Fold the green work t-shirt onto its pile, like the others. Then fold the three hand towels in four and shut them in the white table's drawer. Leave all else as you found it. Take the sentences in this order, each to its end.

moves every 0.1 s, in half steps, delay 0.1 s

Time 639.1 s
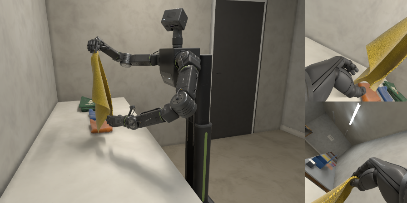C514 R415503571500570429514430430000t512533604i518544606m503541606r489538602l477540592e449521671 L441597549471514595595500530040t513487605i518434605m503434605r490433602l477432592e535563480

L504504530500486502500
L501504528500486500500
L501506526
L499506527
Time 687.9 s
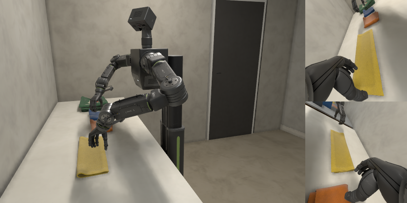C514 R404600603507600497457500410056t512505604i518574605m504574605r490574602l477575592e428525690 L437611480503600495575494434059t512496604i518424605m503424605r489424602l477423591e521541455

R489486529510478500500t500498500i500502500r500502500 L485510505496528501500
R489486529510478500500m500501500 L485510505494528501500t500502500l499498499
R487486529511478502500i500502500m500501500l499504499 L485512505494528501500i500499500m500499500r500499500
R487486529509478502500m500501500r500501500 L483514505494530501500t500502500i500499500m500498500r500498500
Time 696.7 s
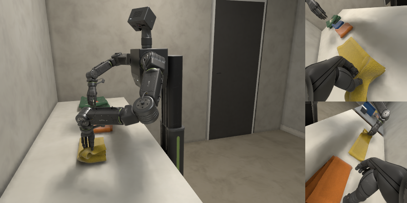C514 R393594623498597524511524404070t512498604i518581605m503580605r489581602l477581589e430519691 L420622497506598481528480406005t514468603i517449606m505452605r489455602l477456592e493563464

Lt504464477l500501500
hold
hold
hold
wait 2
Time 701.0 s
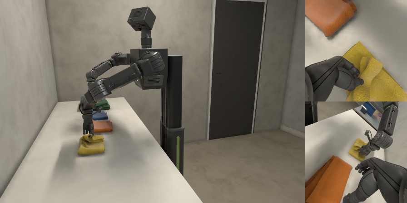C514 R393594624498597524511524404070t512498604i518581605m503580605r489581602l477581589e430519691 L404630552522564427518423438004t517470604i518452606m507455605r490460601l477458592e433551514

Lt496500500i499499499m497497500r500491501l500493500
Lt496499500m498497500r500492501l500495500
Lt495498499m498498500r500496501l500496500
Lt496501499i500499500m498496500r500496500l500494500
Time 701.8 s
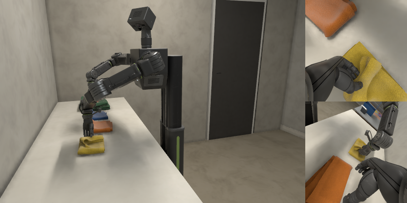C514 R393594624498597524511524404070t512498604i518581605m503580605r489581602l477581589e430519691 L403630553522564427518423438016t511475604i518446606m502446605r490446602l477445592e433551515

L502496508t501505500i500495500m501496500r500495500l500495500e504514509
L499490515502500502500t502504501i500496500m501496500r500495500l500495500e504512509
L495480527505500503500t501504501i500496500m500496500r500495500l500495500
L492464534513500504500t501505501i500496500m500495500r500495500l500495500
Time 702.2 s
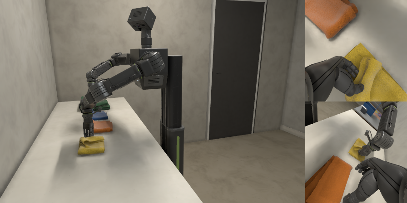C514 R393594624498597524511524404070t512498604i518581605m503580605r489581602l477581589e430519691 L403630555522565427519424438027t512480604i518441605m503441605r490441602l477439592e434552515

L492446534520500506500e487468486
L494432520526500507500t500503500i500497500m500497500r500497500l500497500e482444461
L501422504531500510500e482422438
L506418487532500510500t500502500i500498500m500498500r500498500l500498500e493422420
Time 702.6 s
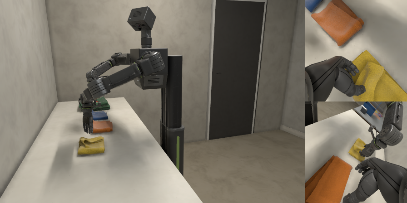C514 R393594624498597524511524404070t512498604i518581605m503580605r489581602l477581589e430519691 L401621560519573435521432430035t512484605i518437605m503437606r489436602l477434592e432548514

L510418478534500510500e507436409
L511424471532498508500t500503500i500498500m500498500r500498500l500498500
L512434469530498508500
L517444460526496507500t500503500i500497500m500498500r500498500l500498500
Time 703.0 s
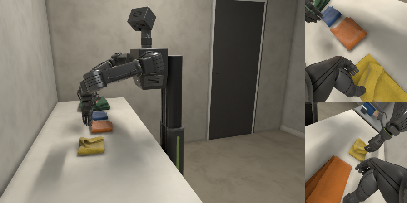C514 R393594623498597524511524404070t512498604i518581605m503580605r489581602l477581589e430519691 L402609557514585450525448418039t512487605i518435605m503434606r489434602l477432592e432537499

L523452451520496506500i500498500r500498500
L529454439517494505500t500502500i500497500m500497500r500497500l500497500
L535458428515494505500
L539460419515494503500t500503500i500498500m500497500r500497500l500498500
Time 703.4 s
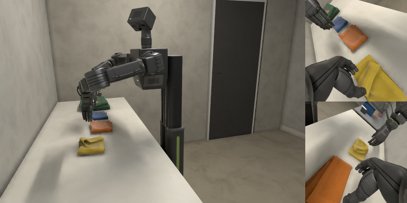C514 R393594624498597524511524404070t512498604i518581605m503580605r489581602l477581589e430519691 L405601550512591461529459413044t512489605i518432605m503432606r489432602l477430592e439533485

L544466412513494504500
L547470407513494504500t500503500i500498500m500498500r500498500l500498500e589478412
L547476407513494506500i500498500
L547482407513494504500t500502500i500497500m500498500r500498500l500498500
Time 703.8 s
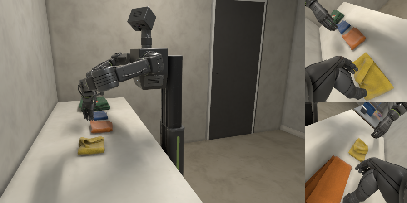C514 R393594624498597524511524404070t512498604i518581605m503580605r489581602l477581589e430519691 L412595536510594469533467411049t512492605i518430605m503430606r489429602l477427592e451530469

L546488412513494504500
L543494414509492502500t500502500i500498500m500497500r500497500l500498499
L541496417504492501500m500498500r500498500
L541500419502492500500t501503500i500498500m500498500r500498500l500498499
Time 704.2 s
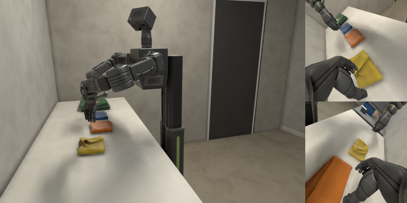C514 R393594623498597524511524404070t512498604i518581605m503580605r489581602l477581589e430519691 L418593523509597476536474410053t512493605i518428605m503428606r489427602l477426592e468528457

L541500419
L542500421500494500500i500498500m500498500r500498500l499496499
L540498421500494500500
L537498426500494500500t500502500i500498500m500498500r500498500l499496499
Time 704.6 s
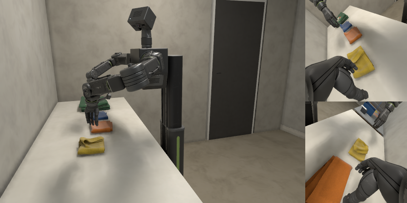C514 R393594623498597524511524404070t512498604i518581605m503580605r489581602l477581589e430519691 L426593508510597477540475412058t513496605i518425605m503425606r489425602l477425592e483527452

L534498432500494500500
L528500446
L522500457500496500500
L515500473
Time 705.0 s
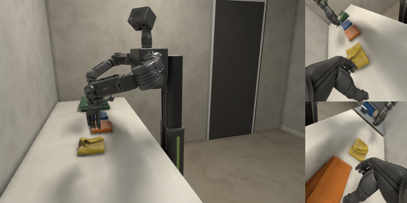C514 R393594623498597524511524404070t512498604i518581605m503580605r489581602l477581589e430519691 L431593497510597478543476413061t513497605i518424605m503424605r489423602l477422591e495525450

hold
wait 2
L502498500
hold
R502498498r500501500l500501500
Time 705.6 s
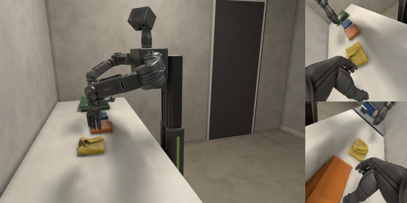C514 R393594623498597524511524404070t512498604i518581605m503580605r489581602l477581589e430519691 L432593494511597478544476413061t513497605i518424605m503424605r489423602l477422591e498525449

R502498489502498502500
R501500475t500499500i500501500m500501500
R502500459505496503500
R501502443507494503500t501499500i500502500m500502500r500501500l500502499
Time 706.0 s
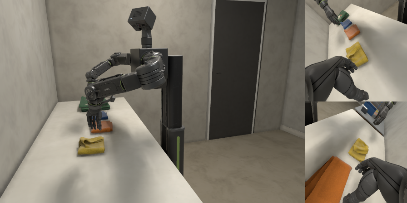C514 R393594621497597525512525404071t512497604i518581605m503581605r489582602l477581589e428519690 L432593494511597478544476413061t513497605i518424605m503424605r489423602l477422591e498525449

R502502424511492502500e431488440
R503504412511490502500t500498500m500502500r500502500l500503499e420486424
R506506403513490504500
R507510401513490504500i500501500r500502500
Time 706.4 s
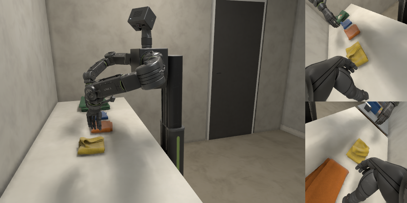C514 R393594609494595530516531406074t513496604i518583605m503583605r489583602l477582589e418517682 L432593494511597478544475413061t513497605i518424605m503424605r489423602l477422591e498525449

R510512402513490504500m500501500
R512514402513490504500t500499500i500502500m500502500r500502500l500501499
R514514404513490504500e442500387
R516516405513490504500t500498500l500502499e449500384
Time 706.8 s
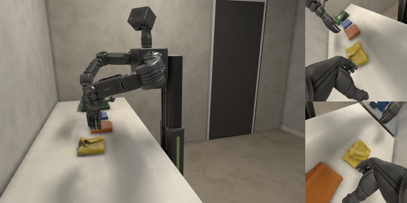C514 R394596592491592538520539410078t512494604i518585605m503584605r489585602l477584588e405517665 L432593494511597478544476413061t513497605i518424605m503424605r489423602l477422591e498525449

R517516407511490504500e457504384 L502500502
R519518407511490504500e469510384
R521522408507492503500e475514391
R523526410
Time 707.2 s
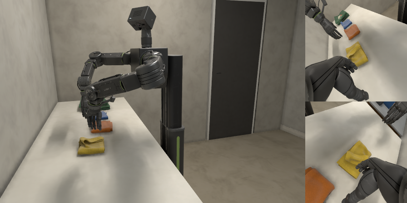C514 R396599577487589544525546415080t512493604i518585605m503585605r489585602l477586587e397517646 L432593494511597478544476413061t513497605i518424605m503424605r489423602l477422591e498524449

R525530410
R530536411
R530544415
R529548419
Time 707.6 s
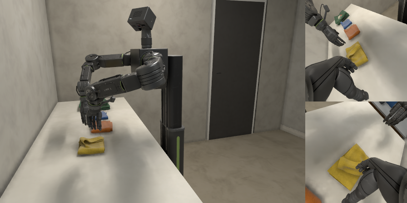C514 R400605561486588545526547416080t512493604i518585605m503585605r489585602l477586587e395521629 L432593494511597478544476413061t513497605i518424605m503424605r489423602l477422591e499525449

R527554430
R523562439e516546424
R519574450
R515580460
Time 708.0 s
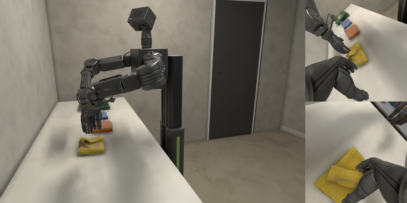C514 R404614549486588545526547416080t512493604i518585605m503585605r489585602l477586587e397529615 L432593494511597478544476413061t513497605i518424605m503424605r489423602l477422591e499525449

R510578478
R505570493
R501556506
R498540511
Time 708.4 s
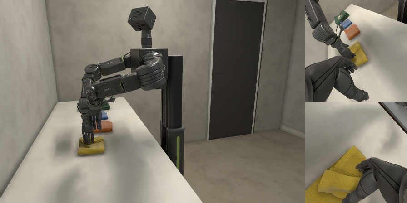C514 R405627545486588545526547416080t512493604i518585605m503585605r489585602l477586587e400538608 L432593494511597478544476413061t513497605i518424605m503424605r489423602l477422591e498525449

R497524515e506530509
R496512519e501522518
R495504525e498516523
R494500532
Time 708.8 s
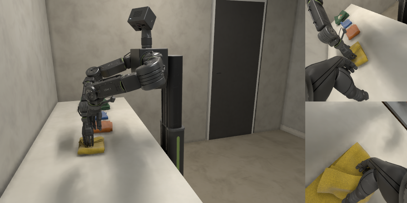C514 R405631547486588545526547415080t512493604i518585605m503585605r489586602l477586587e401542609 L432594494511597478544476413061t513497605i518424605m503424605r489423602l477422591e498525449

R491500538
R488500543
R487496547i499500500
R487492547
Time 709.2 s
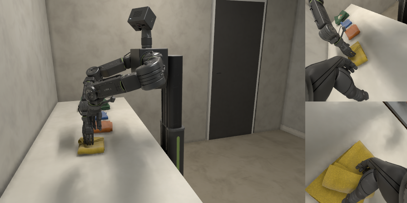C514 R403631553486589544526546415080t512493604i518585605m503585605r489586602l477586587e400543615 L432593494511597478544476413061t513497605i518424605m503424605r489423602l477422591e498525449

R489484547
R489478547502500500500
R487474547
R487474547
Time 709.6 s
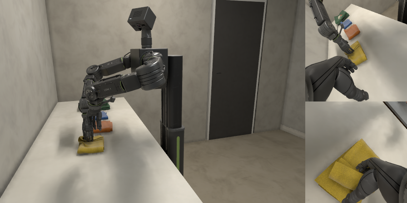C514 R401629560486588544526547415080t512493604i517585605m503585605r489586602l477586587e398540622 L432593494511597478544476413061t513497605i518424605m503424605r489423602l477422591e499525449

R489480547
R487486549e495480540
R487492551
R486494554
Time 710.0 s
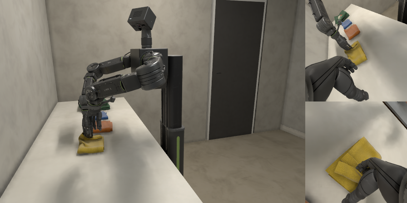C514 R399626567486588545526547415080t512493604i517585605m503585605r489586602l477586587e397537629 L432593494511597478544476413061t513497605i518424605m503424605r489423602l477422591e499525449

R489492547
R489486539
R492472530
R494458523
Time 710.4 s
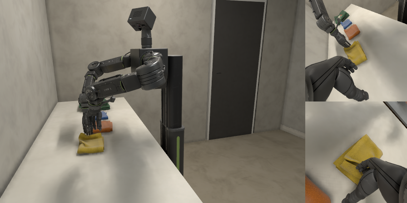C514 R397625575486588545526547415080t512493604i517585605m503585605r489586602l477586587e397535636 L432593494511597478544476413061t513497605i518424605m503424605r489423602l477422591e499525449

R497448517
R498446513
R502446508
R501448506e498468509
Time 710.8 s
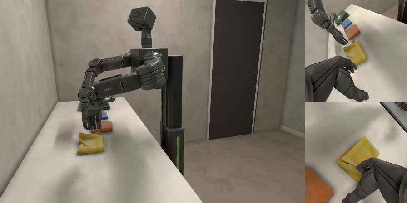C514 R396616578486588545526547415080t512493604i517585605m503585605r489586602l477586587e397530641 L432593494511597478544476413061t513497605i518424605m503424605r489423602l477422591e499525449

R501448504
R501450504
R500454502
R503460504
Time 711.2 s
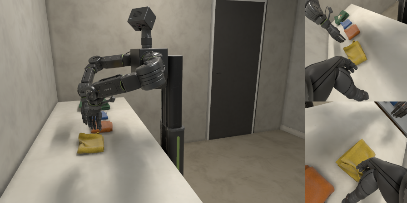C514 R395608578486588545526547415080t512493604i517585605m503585605r489586602l477586587e397525643 L432593494511597478544476413061t513497605i518424605m503424605r489423602l477422591e499525449

R500468502
R502476502
hold
hold
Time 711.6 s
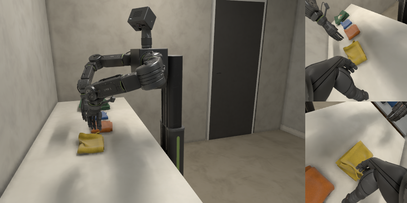C514 R395603578486588545526547415080t512493604i517585605m503585605r489586602l477586587e397522645 L432593494511597478544476413061t513497605i518424605m503424605r489423602l477422591e499525449

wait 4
R501500504
hold
hold
hold
R504502501
R508508498
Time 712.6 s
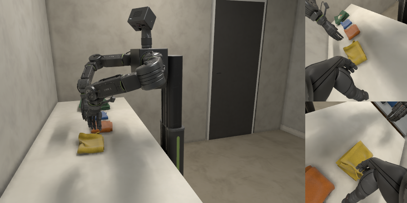C514 R395602578486588545526547416080t512493604i517585605m503585605r489586602l477586587e397522645 L432593494511597478544476413061t513497605i518424605m503424605r489423602l477422591e499525449

R511516494
R515522491
R518530486
R519536484
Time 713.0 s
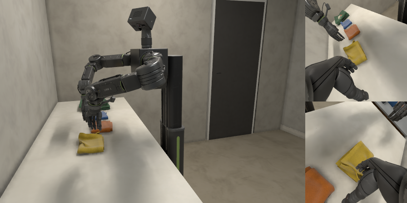C514 R397605577486588545526547416080t512493604i517585605m503585605r489586602l477586587e397523644 L432593494511597478544476413061t513497605i518424605m503424605r489423602l477422591e499525449

R517540484
R515542483e498524468
R513544483e498524470
R513546481
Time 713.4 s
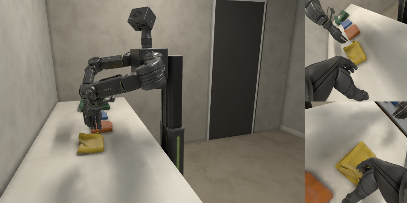C514 R399610575486588545526547416080t512493604i517585605m503585605r489586602l477586587e397527639 L432593494511597478544476413061t513497605i518424605m503424605r489423602l477422591e499525449

R511548482
R509546482
R506548489
R503548495
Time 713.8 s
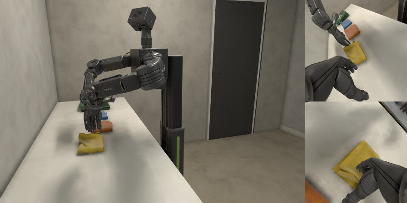C514 R401619571486588545526547416080t512493604i517585605m503585605r489586602l477586587e396532634 L432593494511597478544476413061t513497605i518424605m503424605r489423602l477422591e499525449

R500548508
R496544519
R492536530
R490528541
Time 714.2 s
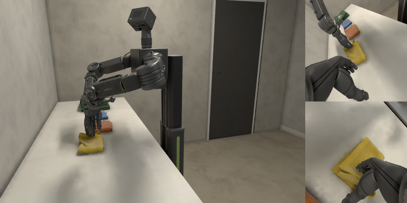C514 R401627571486588545526547416080t512493604i517585605m503585605r489586602l477586587e397537633 L432593494511597478544476413061t513497605i518424605m503424605r489423602l477422591e499525449

R489518547e504500532
R487512551e503494536
R487504549e503490534 Le494494499
R490496543
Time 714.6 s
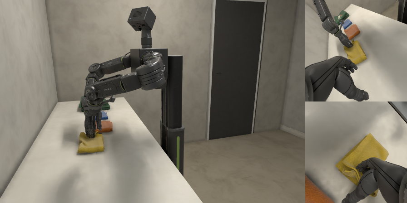C514 R399631578486588545526547416080t512493604i517585605m503586605r489586602l477586587e398538637 L432593494511597478544476413061t513497605i518424605m503424605r489423602l477422591e499525449

R492478532i501500500
R496460521
R497448515m501500501
R498446511
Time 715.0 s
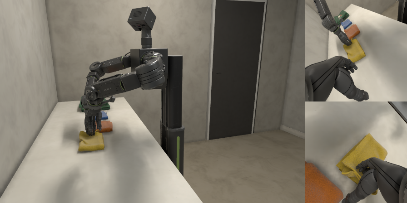C514 R397629584486588545526547415080t512493604i518585605m503586605r489586602l477586587e399535643 L432593494511597478544476413061t513497605i518424605m503424605r489423602l477422591e498524449

R500446508
R500448508
R500448508
R500448508
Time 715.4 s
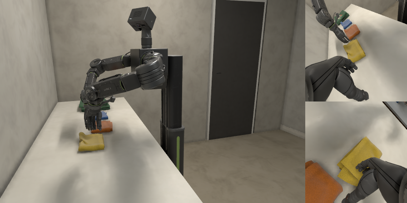C514 R397620585486588545526547415080t512493604i518585605m504586606r489586602l477586587e398530647 L432593494511597478544476413061t513497605i518424605m503424605r489423602l477422591e498524449

R499448506e501468514
R501450506e500468512
R501454504e500468510
R501462504
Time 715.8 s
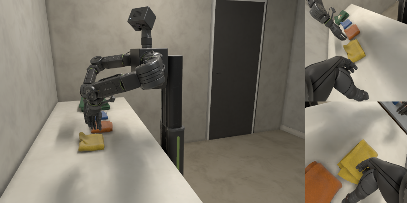C514 R396611586486588545526547415080t512493604i518585605m504586606r489586602l477586587e399525650 L432593494511597478544476413061t513497605i518424605m503424605r489423602l477422591e498524449

R501468504
R500476502
R502486502
hold
